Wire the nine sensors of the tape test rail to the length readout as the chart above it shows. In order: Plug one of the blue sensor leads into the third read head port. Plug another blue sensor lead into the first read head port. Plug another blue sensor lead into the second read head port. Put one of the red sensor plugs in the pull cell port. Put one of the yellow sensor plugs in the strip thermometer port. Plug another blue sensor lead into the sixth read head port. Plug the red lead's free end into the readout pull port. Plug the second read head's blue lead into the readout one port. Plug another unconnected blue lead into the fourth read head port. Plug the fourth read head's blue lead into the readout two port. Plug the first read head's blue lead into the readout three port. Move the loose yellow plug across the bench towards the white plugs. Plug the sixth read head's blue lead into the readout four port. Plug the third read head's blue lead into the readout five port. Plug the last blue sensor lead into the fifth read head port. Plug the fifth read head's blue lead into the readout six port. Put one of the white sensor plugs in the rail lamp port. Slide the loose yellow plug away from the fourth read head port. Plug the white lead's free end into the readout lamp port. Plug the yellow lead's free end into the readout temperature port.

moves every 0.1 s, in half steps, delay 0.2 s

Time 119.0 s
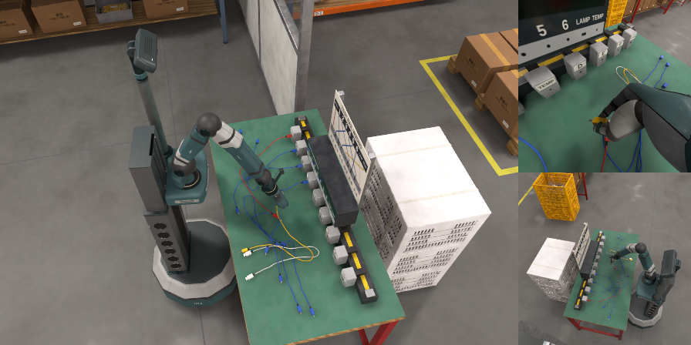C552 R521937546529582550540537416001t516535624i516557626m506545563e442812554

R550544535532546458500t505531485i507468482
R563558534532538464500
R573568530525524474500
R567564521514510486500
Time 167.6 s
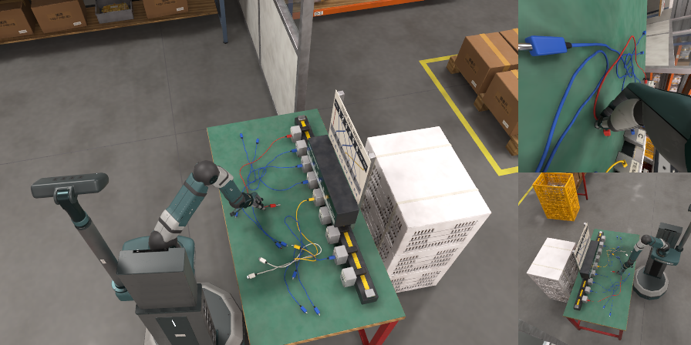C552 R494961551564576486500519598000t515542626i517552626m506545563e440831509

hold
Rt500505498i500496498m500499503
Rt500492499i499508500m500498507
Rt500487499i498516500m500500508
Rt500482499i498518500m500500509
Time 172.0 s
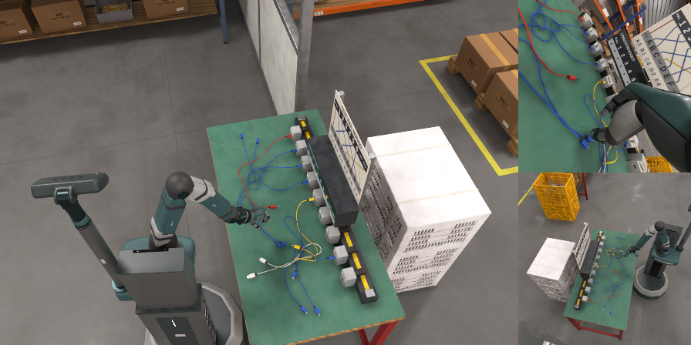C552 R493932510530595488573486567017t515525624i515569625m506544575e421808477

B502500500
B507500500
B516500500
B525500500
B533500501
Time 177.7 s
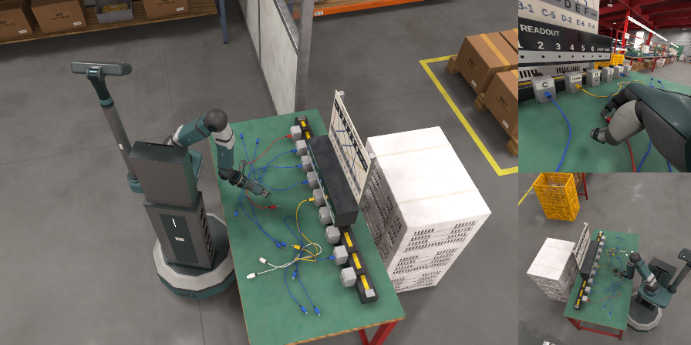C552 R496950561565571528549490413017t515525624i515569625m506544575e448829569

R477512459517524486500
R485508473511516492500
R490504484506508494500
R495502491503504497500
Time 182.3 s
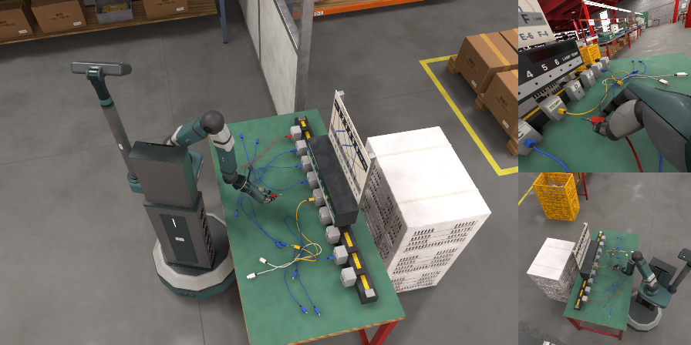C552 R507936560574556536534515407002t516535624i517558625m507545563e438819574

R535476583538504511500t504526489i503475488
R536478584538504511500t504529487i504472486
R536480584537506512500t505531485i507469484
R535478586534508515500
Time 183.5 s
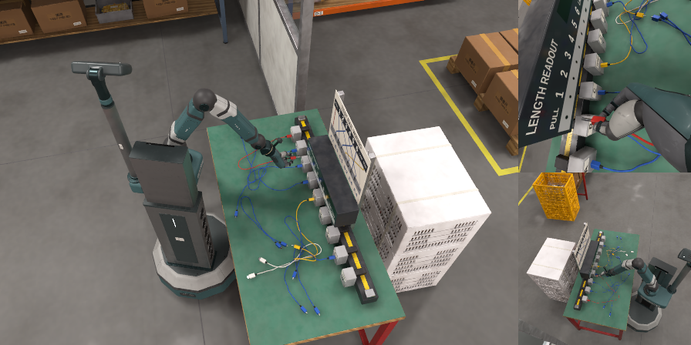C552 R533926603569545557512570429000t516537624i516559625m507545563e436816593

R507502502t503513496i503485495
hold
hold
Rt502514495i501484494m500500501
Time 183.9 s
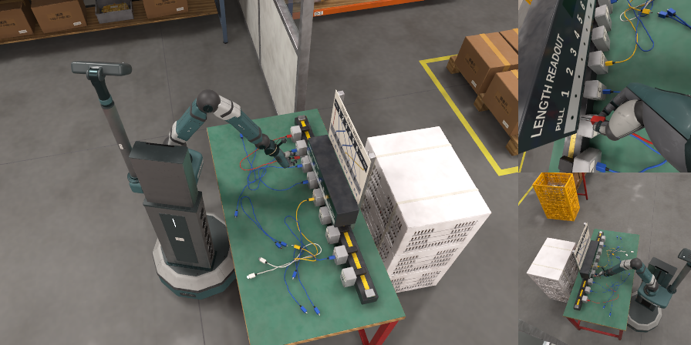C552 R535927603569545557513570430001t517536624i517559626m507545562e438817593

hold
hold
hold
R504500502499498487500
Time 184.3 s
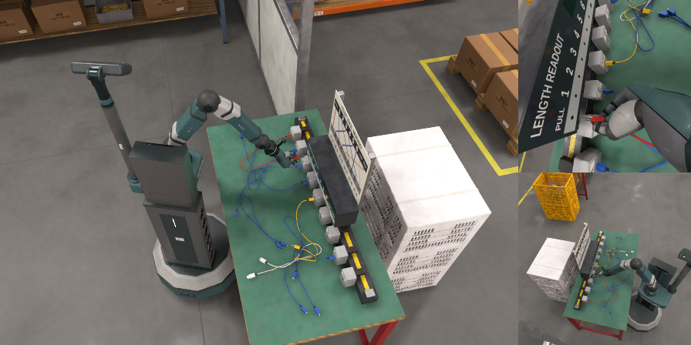C552 R535927603569545557513570429002t517535624i516559625m507545562e438817593

R508502503499498476500
R513502505500500480500t502516494i503483493
R517500503
R517500503t502514495i503485494
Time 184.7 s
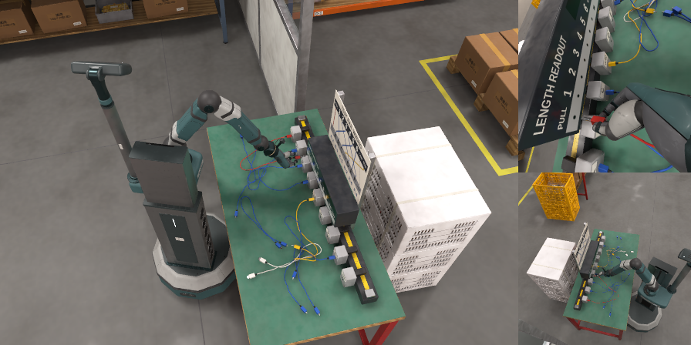C552 R537927604573537558521568430001t517535624i516559625m507545562e440818593

R514500503500500500500
R514498503
R513498505
R508498503
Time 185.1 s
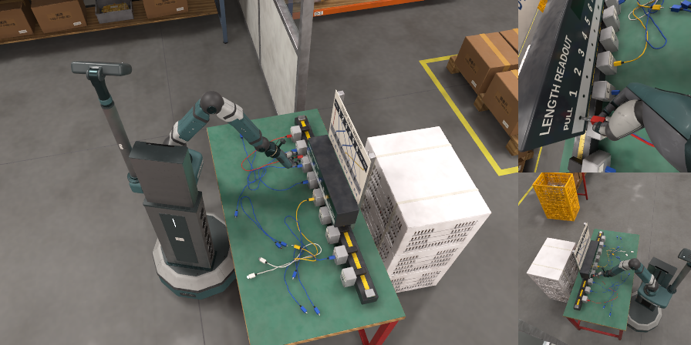C552 R540927605573536558522568430002t517535624i517559625m507545563e441819593

hold
hold
hold
R504500502500500500500t501516495i502484494
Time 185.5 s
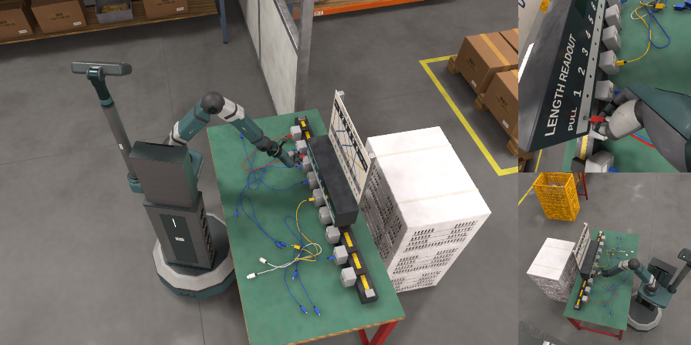C552 R541927605573536558522568430002t517535624i517559625m507545563e442820593

R508500503
R511500503
R511500503t502518494i503481493
R514500503t503521492i504478491
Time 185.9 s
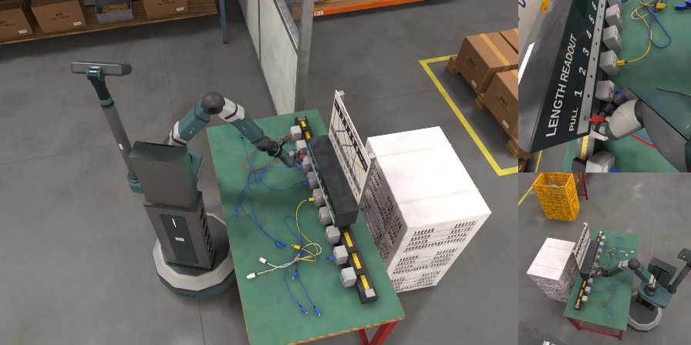C552 R542927605573536558522568430002t516535624i516559625m507545563e442820594

R517500503t504525489i505475488
R518498505t505528487i506472486
R517500506t505531485i507468483
R517498506t505534483i507466481
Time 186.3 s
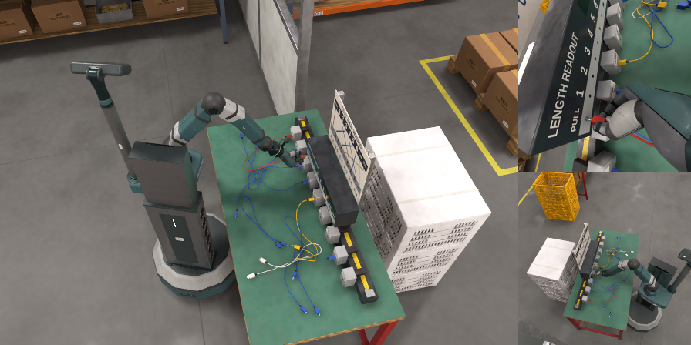C552 R544927606573536558522568430001t516536624i516559625m507545563e443821594

R521498508
R522496509500498500500
R524496510t504534482
R525496512500498497500
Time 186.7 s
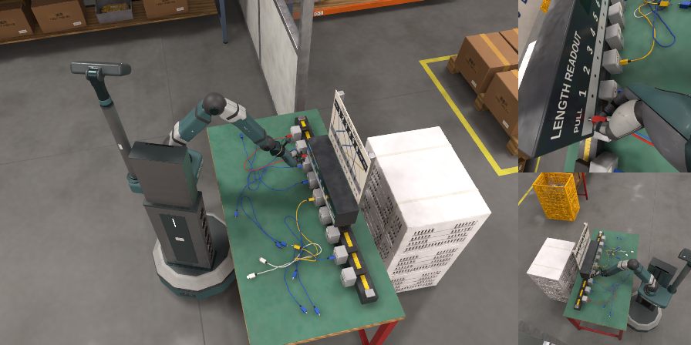C552 R546927606572537558521568430000t516537624i516559625m507545563e444822594

R521496513
Rt504532484
hold
hold
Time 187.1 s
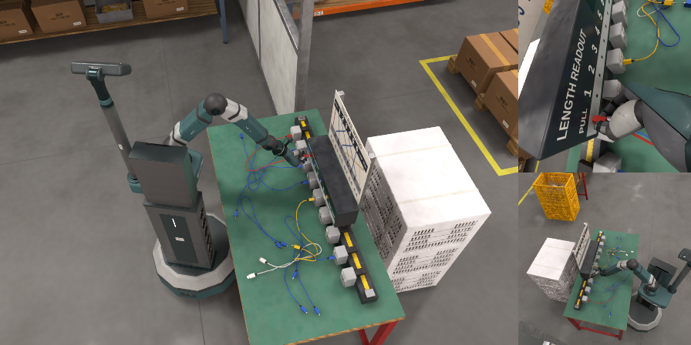C552 R548927607572537559522568430000t516538623i516560625m507545563e445822594

R507498504t502517494i504481493
R501500501t500501500i500499500
R501500501t500498500i499502500
R503498503500500500500t499497500i498504500
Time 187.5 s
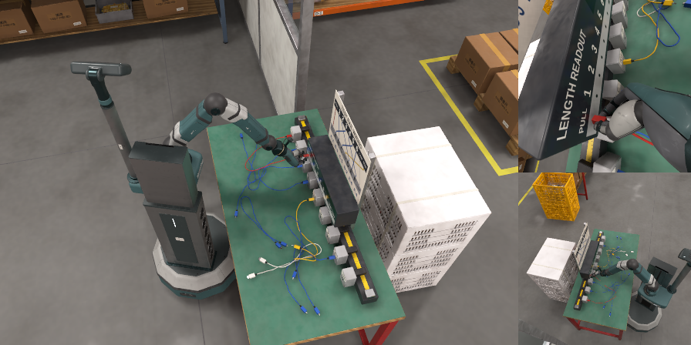C552 R547927606572536558522568430001t516537624i517561626m507545563e445822594

R503500503500500500500t499492500i499506500m500500502
R499498499t499491500i499506499m500497504
R486492488500502500500i500503499m500500505
R472484480500504500500i500500499m500498506
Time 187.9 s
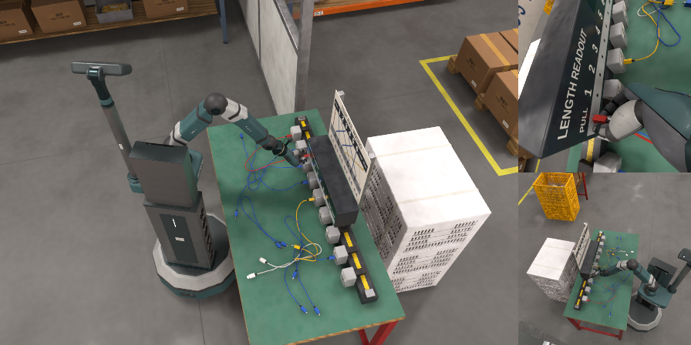C552 R548927607572536559522568430011t515530624i515567626m507544564e445822594

R459472475500504500500i500499500m500500507
R452460474500504500500t500500501
R454458478500504500500
R462464484500504500500m499501502
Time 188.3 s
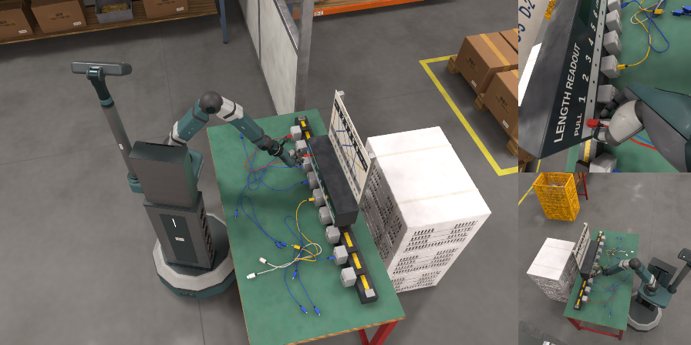C552 R540921601574536556520568429014t515527624i515568625m507543572e437816592

R476476490
R486484494
R492490497
R496494498
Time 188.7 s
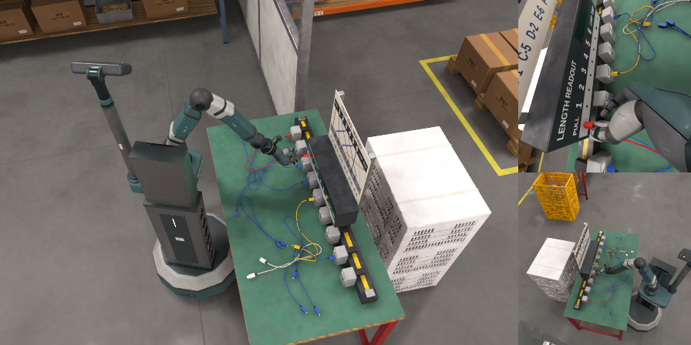C552 R534915598575536555519568429014t515527625i515568625m506544574e430812591

hold
hold
hold
R480510519494490500500t500498500i500501500
R460522542484478498500
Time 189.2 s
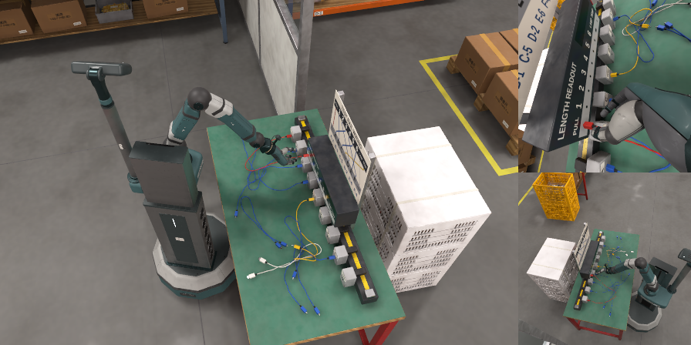C552 R533915599575536555519568429014t515527625i515568625m506544574e429811591

R439530564476464498500
R428534581470454498500
R422534595466448496500
R422532600466444494500
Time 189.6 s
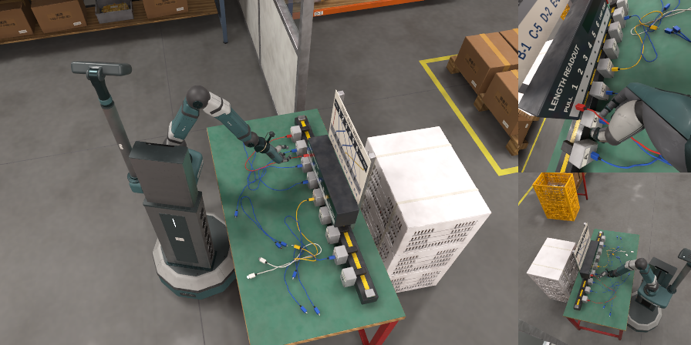C552 R522921610562545564537556426016t515525625i515569625m506544574e427810594

R423530602466444494500
R422530603468442492500
R420530607468440492500
R420530607469438491500
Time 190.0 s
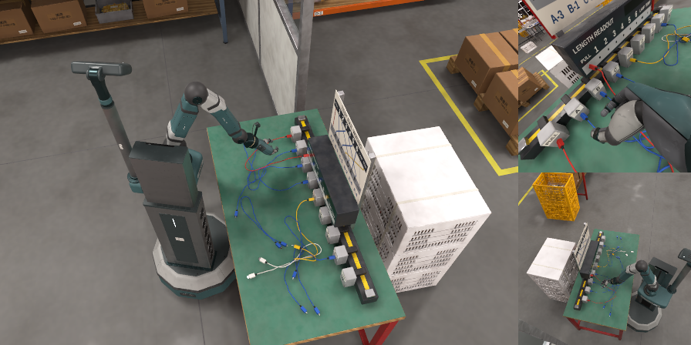C552 R504928630537559572568535436016t515525625i515569625m506544574e425810600

R419530609469438488500
R417534607471436487500
R416542600471438484500
R415554587473440484500
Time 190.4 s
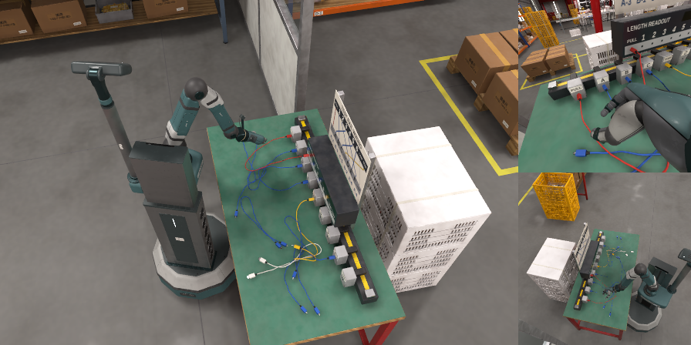C552 R484936652509575565595514471016t515525625i515569625m506544574e424811608

R424560565479450487500
R437560544485462490500
R456546526490476493500
R470532515494484494500
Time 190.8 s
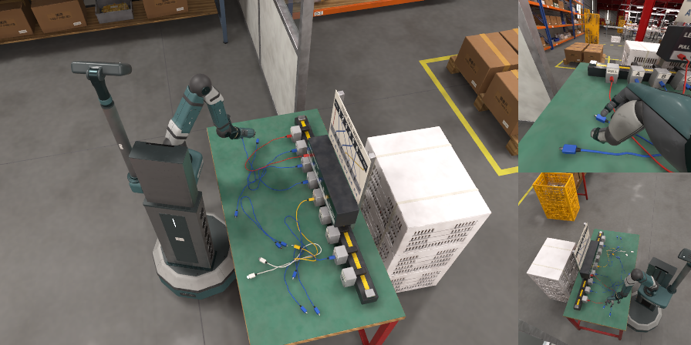C552 R470947662498584555600503500016t515525625i515569625m506544574e429818620

R481518510497490497500
R490510507
hold
R499500501
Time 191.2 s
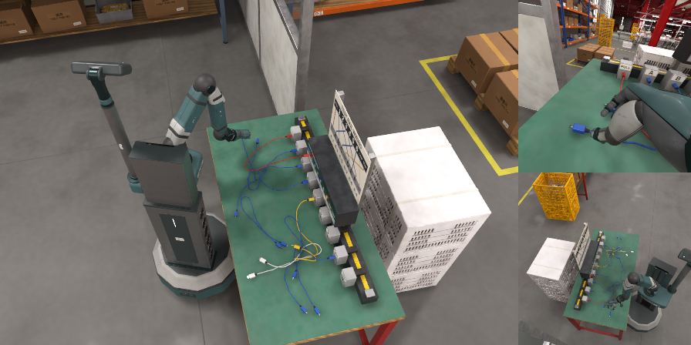C552 R466952664496585552600500508016t515525625i515569625m506544574e431821624

hold
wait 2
R497506514503498500500
R494514531506496500500
R494522539508496500500
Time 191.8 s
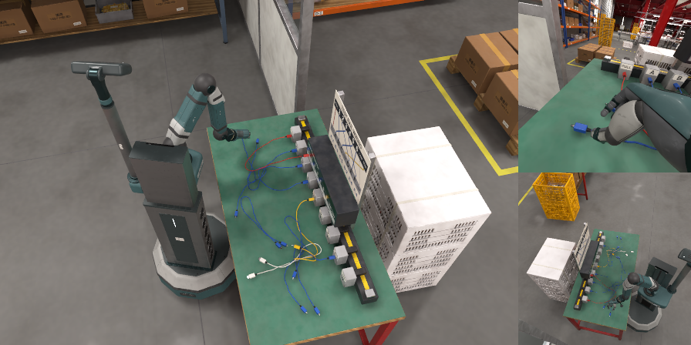C552 R465952665496585553600500508016t515525625i515569625m506544574e432822625

R494528539508498500500
R494530525506498500500
R497528514
R498522504
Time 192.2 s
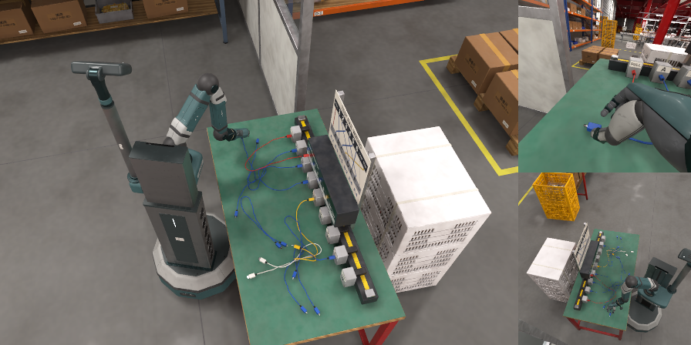C552 R464958672494582557599500511016t515525625i515569625m506544574e435828633

R500516500
R500512500
R500506500
R500504500
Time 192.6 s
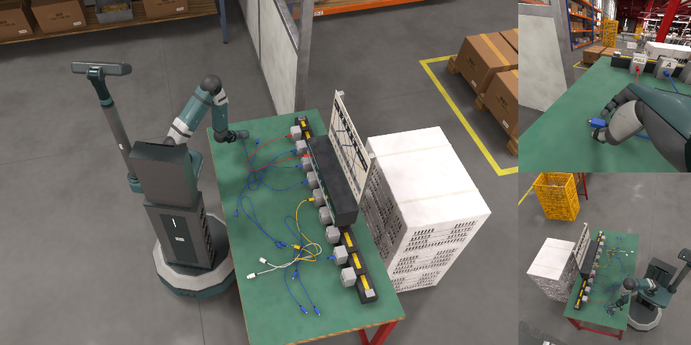C552 R464961673494582557599500511016t515525625i515569625m506544574e437832635

hold
Rt499499500
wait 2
R501504499t499505500i500496500
hold
Ri500496500
Rt499505500i500495500
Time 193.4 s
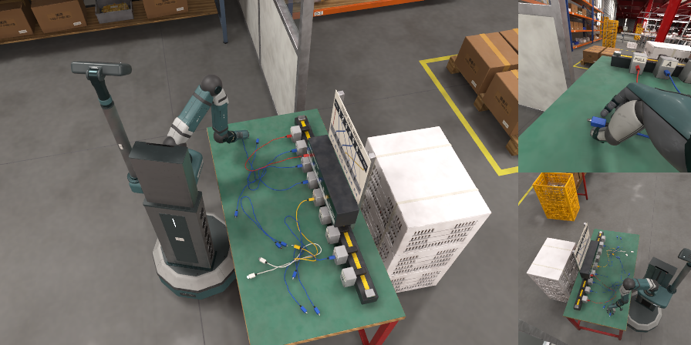C552 R464961673494582557599500511013t516527625i515567625m506544574e437832635

Rt499505500
Rt498505500i500495500
Rt498506500i500495500
Rt498506499i500495500
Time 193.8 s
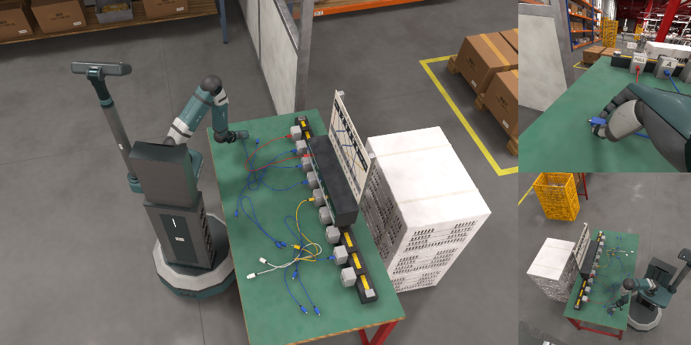C552 R464961673494582557599500511006t517532625i516562626m506544574e437832635

Rt498507499i500494500
Rt499508497i501492497
Rt501520492i504481492m500500497
Rt503531485i506471484
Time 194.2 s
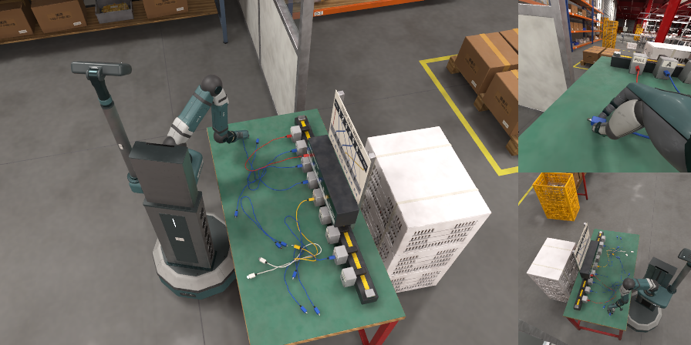C552 R464961673494582557599500511002t517534625i516559626m506544574e437832635

Rt503533484i506469484
Rm500500497
hold
Rm500500497
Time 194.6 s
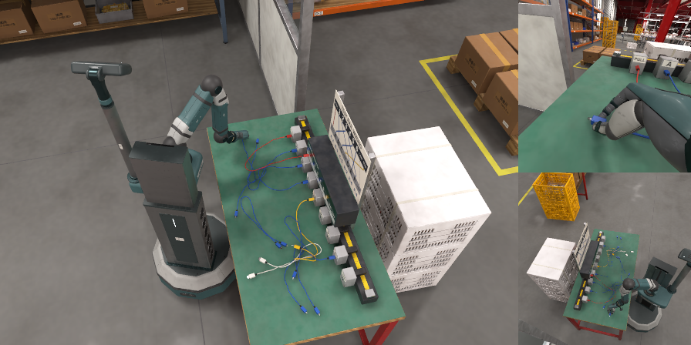C552 R464962673494582557599500511000t517536624i516558625m506544571e437833635

Rm500500497
R500486500
R500458500m500500497
R509424495501504501500t502529487i506472486m500500497
R526398486503512506500t500522491i504478490
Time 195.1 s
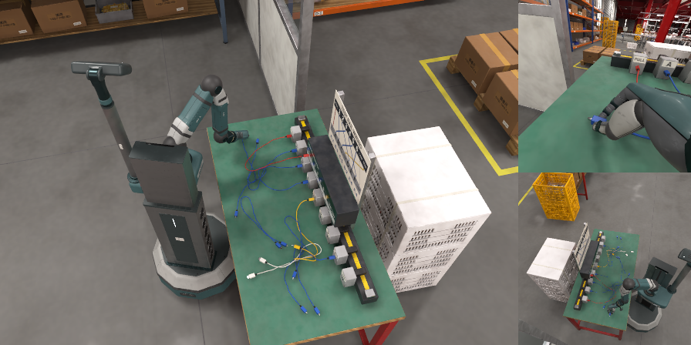C552 R464960673494582557599500511000t517536624i516558625m506544567e435829633

R550398471504524513500t500514495i503485494m500500497
R575418451507536519500t500516494i503483493
R585444427508546523500t501520493i502480492m500501498
R585464407509552524500t502523491i503477490
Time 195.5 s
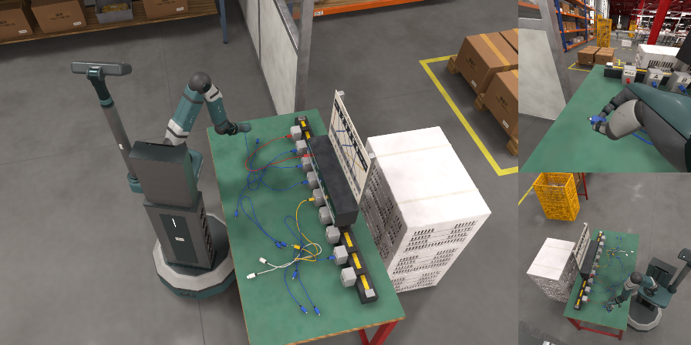C552 R471940669496580560600506498001t517536624i517559625m506544564e423813616

R579476391511556523500t502526489i503474488
R575484384511556520500t503529487i503471486
R573488383511556520500t504532485i507469484
R573486380511556520500
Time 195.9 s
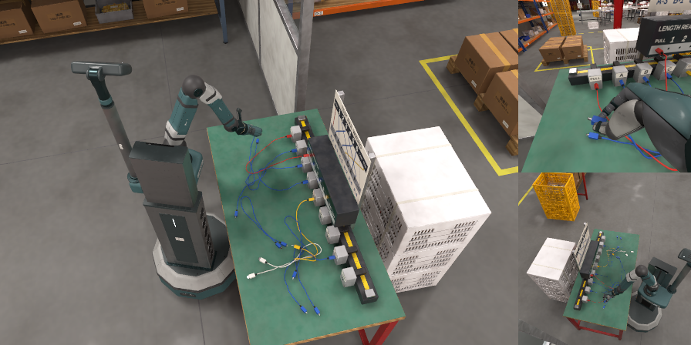C552 R488932651506575565590524463001t517536624i516559625m506545562e422810605

R572486378512554519500
R572488378512554516500
R572488378514554517500
R572488378514554517500
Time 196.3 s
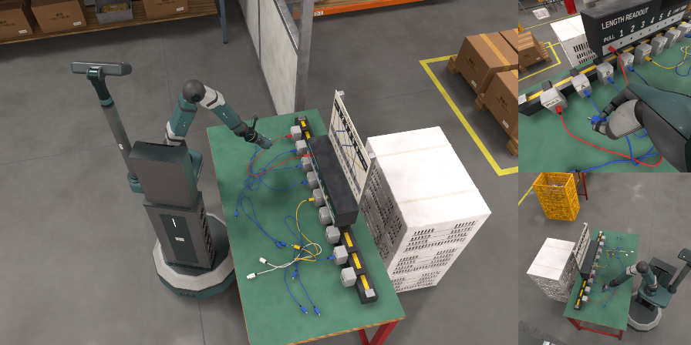C552 R506929625524571566561542433001t517536624i516558625m506545562e424809598

R572486381514552514500
R575484381514550514500
R580486396512544513500
R591494418510534510500
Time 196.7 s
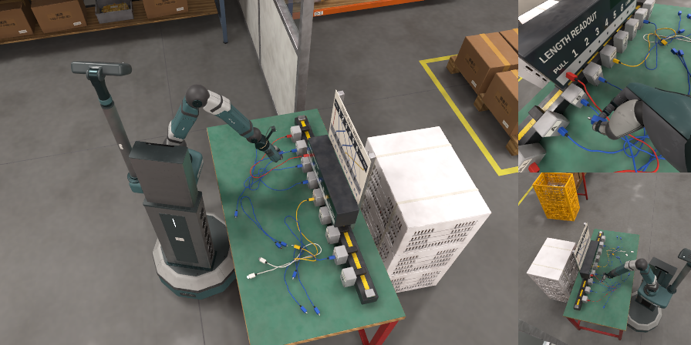C552 R522925603540568561528555421001t517536624i516558625m506545562e429812592

R587504449506522506500
R568512479
R543512495500502500500
R524508502
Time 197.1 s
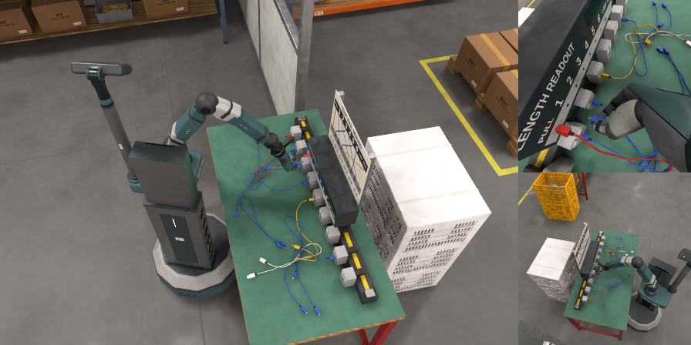C552 R538925592546568558511560421001t517536624i516558625m506545562e440819588

R514504500t502529487i506472486
Rt501522491i504478491
R503500500t500514495i502485495m500500499
hold
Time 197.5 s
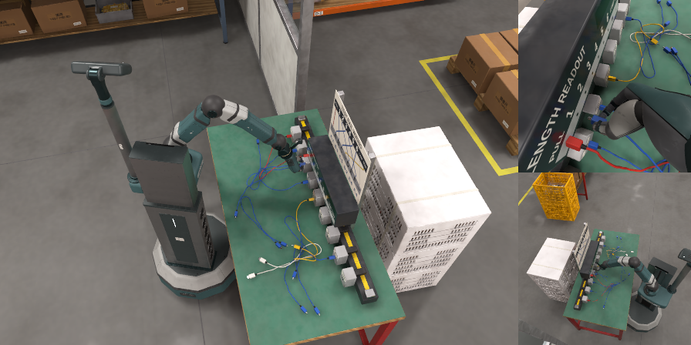C552 R543927593546568558511560421001t517536624i516558625m506545562e443821588

Ri502484494m501500500
Rm500500501
hold
hold
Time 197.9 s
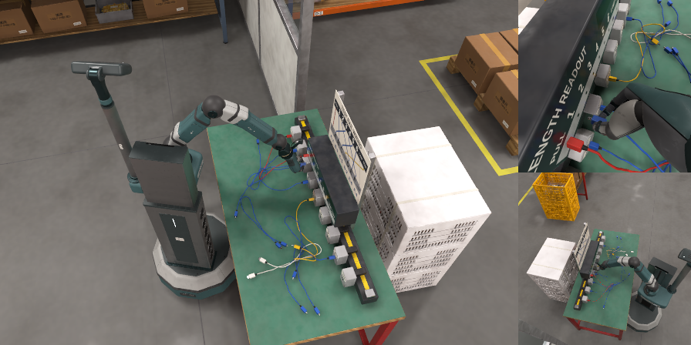C552 R543927593546567558511560421001t517536624i516559626m507545562e443821588

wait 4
R507498502499496499500
R514496503496492498500
R517498503
R517500503499498499500
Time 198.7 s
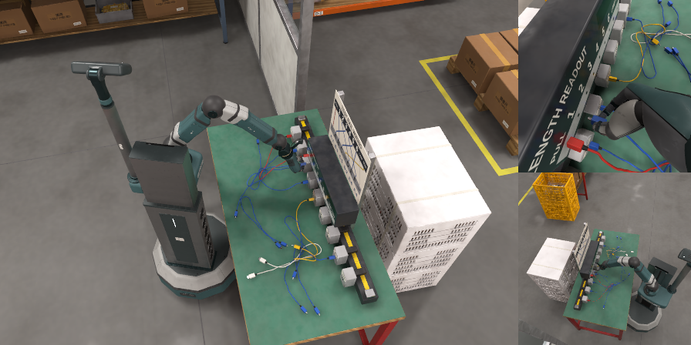C552 R545926593545568558514559420001t517536624i516559626m506545562e444821589

R517500503
R517498503
R514498503500500500500
R508498503
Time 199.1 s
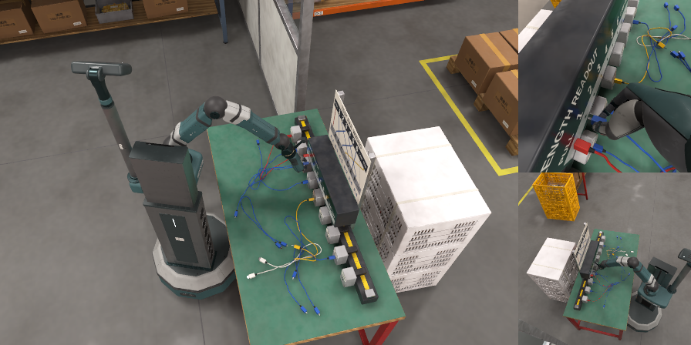C552 R548926594545568558515559420001t517536624i516559626m506545562e446823589

R506500503t501518493i503481492
R506500503t502521492i504478490
Rt502524490i505475488
Rt503527488i505472486
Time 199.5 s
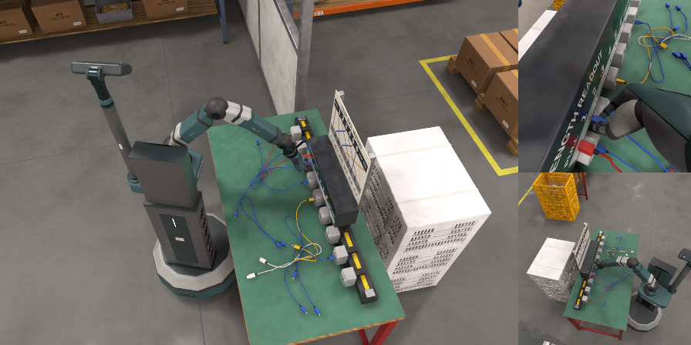C552 R549926594544568558515559420001t517536624i516559625m506545562e446824589

Rt503529487i504469484
Rt504531485i506468483
hold
hold
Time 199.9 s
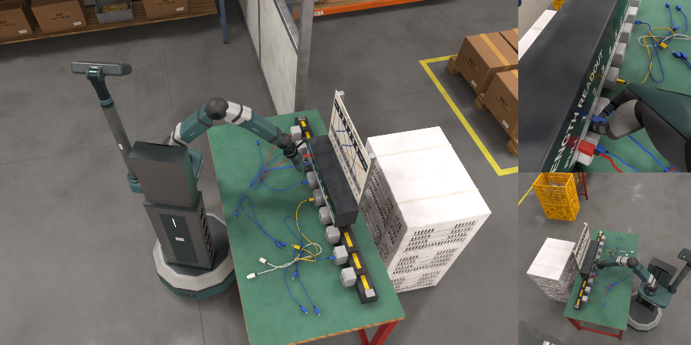C552 R549926594545568558515559420001t516536624i516559625m506545562e446824589

R507500504t504532484i507467482
R513498507500498500500t504533483i507466481
R517498509
R517498509
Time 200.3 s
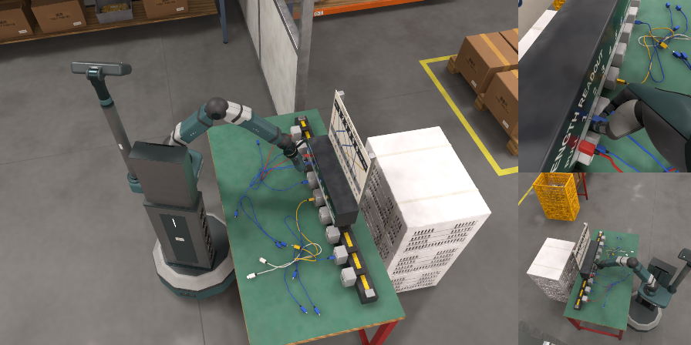C552 R549926594544568559515559420000t516537624i516559625m506545562e447824589

R520498512
R521496513500498497500
R515498510
Rt504533483
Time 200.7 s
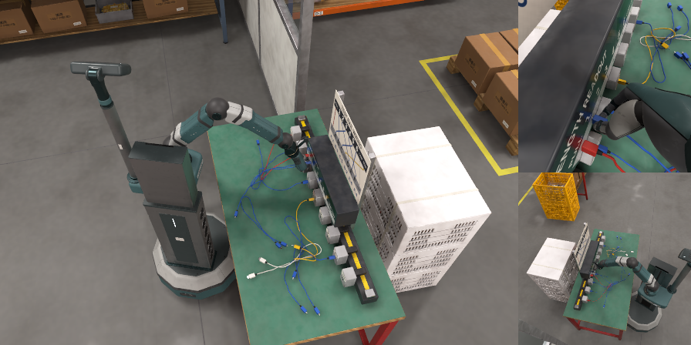C552 R551926595544568559515559421000t516538623i516560625m506545562e448825589

hold
hold
R506500506t502517493i503480493
R501500501t501500500i500499500
R500500500500500500500t500498500i500502500
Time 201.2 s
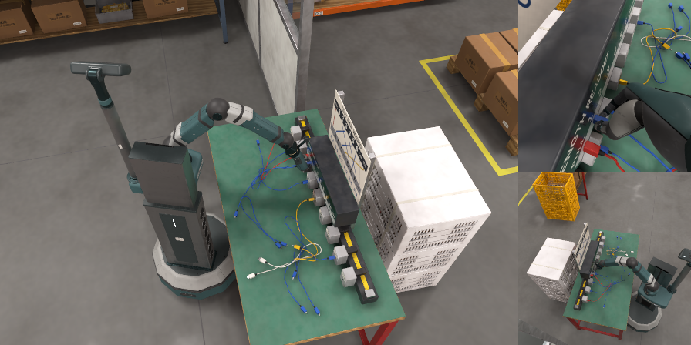C552 R551926595544568559516559420000t515538623i515561626m506545562e448825589

Rt500496500i500504500
Rt500491500i500506499m500500502
R499498499t500490500i500506499m500497504
R490488490500502500500t500493501i500502500m500499505
